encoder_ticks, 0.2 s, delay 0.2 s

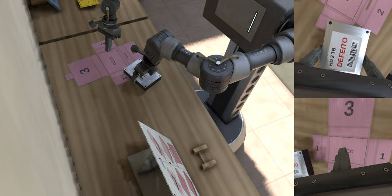R joints 69 53 -62 101 -83 -12 -56, 557 -338 86, 26 21 -94, 17 -97 -17, 0. L joints 86 -6 -93 79 -67 -4 -88, 500 -134 69, 4 -33 -94, -99 -14 1, 101. Torso joints 760. Base. Camera 991 519 1062, -36 -44 -82, -81 58 4
2832,2652,1338,3202,1107,1909,1412,0,3023,1981,985,2944,1291,2004,1043,101,760,0,0,2048

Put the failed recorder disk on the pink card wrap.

2832,2652,1338,3204,1106,1909,1414,0,3026,1910,977,2848,1304,2011,1039,88,761,0,0,2048
